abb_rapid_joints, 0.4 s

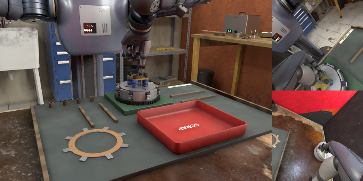R joints 107 70 -69 118 -103 106 -117, 461 -345 297, 0 0 -100, 92 -39 0, 96, tips 15 -12 123, 21 106 124, 4 106 125, -13 107 122, -28 104 102. L joints 102 15 -104 84 132 -103 -125, 430 57 109, 1 0 -100, 98 -22 1, 0, tips 14 -37 124, 16 -57 126, 7 -44 70, -10 -40 62, -21 -39 56. Torso joints 529. Camera 1060 -232 268, -87 38 -31, 40 92 2
T_ROB_R: MoveAbsJ [107.3,70.1,-69.3,117.9,-102.8,106.0,-116.9], vmax, fine, tool0;
T_ROB_R: g_MoveTo 96.0;
T_ROB_R: Set_thumb [15.0,-12.0,123.1];
T_ROB_R: Set_index [21.1,105.6,124.2];
T_ROB_R: Set_middle [4.0,106.3,125.3];
T_ROB_R: Set_ring [-12.5,106.7,121.6];
T_ROB_R: Set_little [-28.1,104.4,102.2];
T_ROB_L: MoveAbsJ [101.7,15.3,-103.7,84.5,131.9,-102.5,-124.7], vmax, fine, tool0;
T_ROB_L: g_MoveTo 0.0;
T_ROB_L: Set_thumb [14.0,-37.0,123.9];
T_ROB_L: Set_index [15.9,-56.7,125.5];
T_ROB_L: Set_middle [6.6,-43.7,70.0];
T_ROB_L: Set_ring [-9.6,-40.1,61.8];
T_ROB_L: Set_little [-20.7,-39.4,55.8];
Set_torso [528.9];

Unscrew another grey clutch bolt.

T_ROB_R: MoveAbsJ [107.4,70.1,-69.3,117.8,-102.8,106.0,-116.9], vmax, fine, tool0;
T_ROB_L: MoveAbsJ [103.7,29.3,-106.0,94.2,138.5,-76.1,-87.9], vmax, fine, tool0;
T_ROB_L: Set_thumb [16.5,-51.9,118.7];
T_ROB_L: Set_index [17.8,-42.8,120.4];
T_ROB_L: Set_middle [6.7,-43.7,65.7];
T_ROB_L: Set_ring [-9.6,-40.5,57.6];
T_ROB_L: Set_little [-20.8,-40.0,52.9];
